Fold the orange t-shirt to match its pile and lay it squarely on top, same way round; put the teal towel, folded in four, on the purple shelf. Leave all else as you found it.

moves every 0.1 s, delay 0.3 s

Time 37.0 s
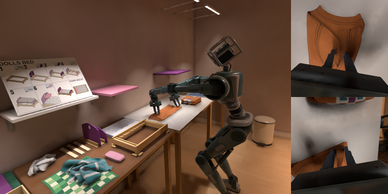C514 R580639678531592476573461444029e635570682 L518639626510599493423512562030e549567567

R486495511509500512500 L490495508503500505500e501494505
R490487508508500511500 L494489504502500504500e499490500
R496478503507500510500 L498481501502500503500e497484492
R504470496505500508500 L503473497502500502500
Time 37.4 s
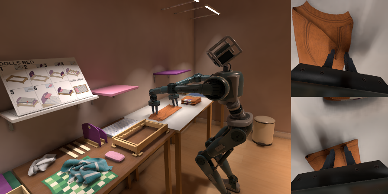C514 R573639683514598490578483440029e639565686 L513638631502600499422502563030e550567569

R510468493503500505500 L506470496503500503500
R508478494 L504479497
L502492498
R500501500500500500500
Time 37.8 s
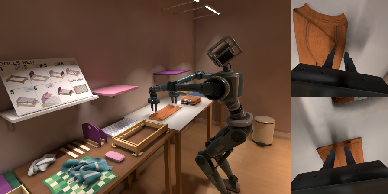C514 R573629683501600499580499440029e646555691 L512630631497600502422497563030e548559563

hold
hold
R507496498500496500530 L505497502500504501530
R515492496500492499500 L510494505500508501500
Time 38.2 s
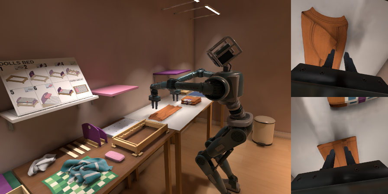C514 R574626682500600500580500440029e647554691 L513626630496600503422495563030e547558562

R524486494500488500500 L517490508500512502500
R531484492500484500500 L521488510500515503500
R534483493499482500500 L523488512500517503500
R534484494499482499500 L524489513500517503500
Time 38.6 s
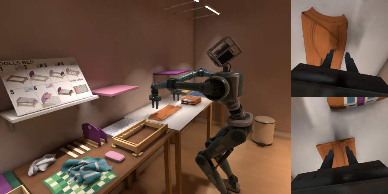C514 R579623681500600500584500446046e652552694 L516624631495600504427494568045e547556561

R533485495500482499500 L524490514500517503500e503490504
R533487496500482500500 L523492515500517502500e504491506
R532489498500482500500 L522494516500517502500e505492508
R532492499499482499500 L523496517500517503500
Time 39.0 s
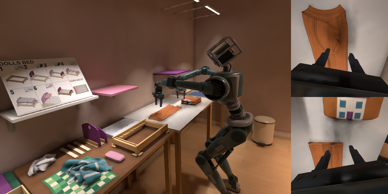C514 R591617679500600500594500466059e662549698 L524620635492600505444491582060e548553561

R531494501499482499500 L522498518500517503500
R532496502500482500500 L522500519500517503500
R533497504500482500500 L522501520499517503500
R533497506500482500500 L522501520498518503500
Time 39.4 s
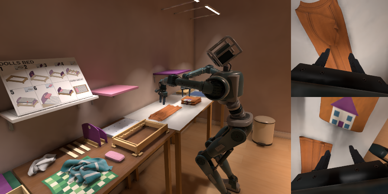C514 R604613677500600500600500491059e675547701 L534617642489599507466489593060e550550564

R532497507500482499500e535503502 L522501521498518503500
R532497508500482499500e535504500 L522502522499517503500
R532497509499483500500e536506498 L522502523499517503500
R532498510499483500500 L522503523499518503500
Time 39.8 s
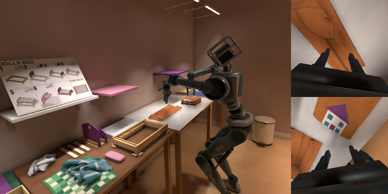C514 R618611679499600500598501518059e689549703 L543617650487599509491490599060e553550571

R530498510500482500500 L522503525499518503500
R528499509500482499500 L521504525499518503500
R526500509500482499500 L521505526498517503500e519505524
R524500509500482500500 L520507527498517503500e521508526
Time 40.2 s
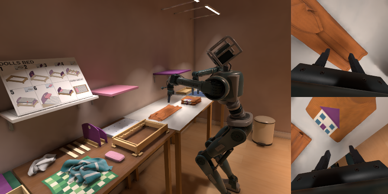C514 R633610683499600500589501545059e708552701 L554618660484598511520492598060e559552582

R522500508500482500500 L521513529498518502500e524513527
R520500507500482500500 L520519528498517502500
R516500506500485500500 L517519523498514502500
R511500504500490500500 L513515517499510502500
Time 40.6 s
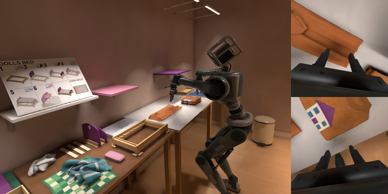C514 R644610686500600500575501566059e719557698 L563621671483598512544496590060e568556592

R505500502500495500500 L507508509499506501500
L502503503500502500500
hold
hold
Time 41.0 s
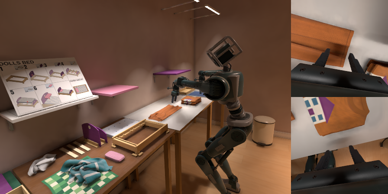C514 R650610688500600500561501579059e725560696 L570628680483598513560500580060e576562600

L500504501499500499486
L501508501498500498500
L502513501498500497500
L502516501497500496500
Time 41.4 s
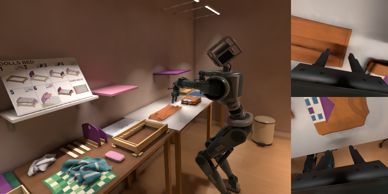C514 R650610689500600500561501580059e724560696 L570628680484598513560500580060e576562600

L502519501497500495500
L502519501497500496500
L501518501498500497500
L501517501498500498500
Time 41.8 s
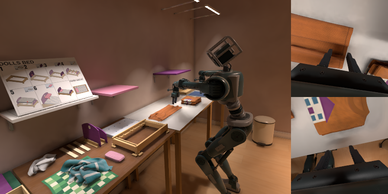C514 R650610689500600500561500579059e724560696 L570634681489599509561500580046e581568602

L500515500
L501511500
L500505500
L500502500
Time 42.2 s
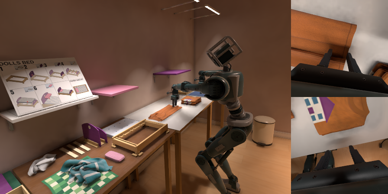C514 R650610689500600500561501579059e724560696 L571642681493600505560500580046e587575605

hold
hold
L498502497500500500490
L495502494500500500490
R500500500 L493502492500500500490
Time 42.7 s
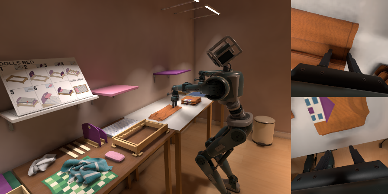C514 R650610688500600500561501579059e724560696 L571643681493600505561500580046e587575605

L493502491500500500490
L494502492499499500490
L496502494499500500490
L498502497500500500490
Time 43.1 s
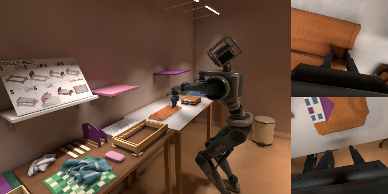C514 R650610688500600500561501579059e725560696 L569643679493600506561500579030e581574602

L499502498500500500492
L499502499500500500493
hold
L499502499499500500495
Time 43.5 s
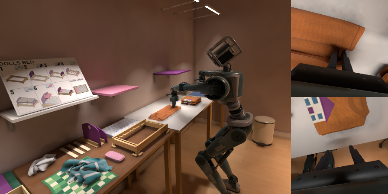C514 R650610688500600500561501579059e725560696 L568643677493600506560500580011e579573601

hold
hold
hold
hold
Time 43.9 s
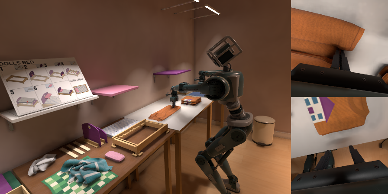C514 R650610688500600500561501579059e725560696 L568643677493600505561500579004e579574601

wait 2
L499495498501500500500
L497486496501500499500
L495475493502499498500
L493468491503499498500
L491466488504500497500
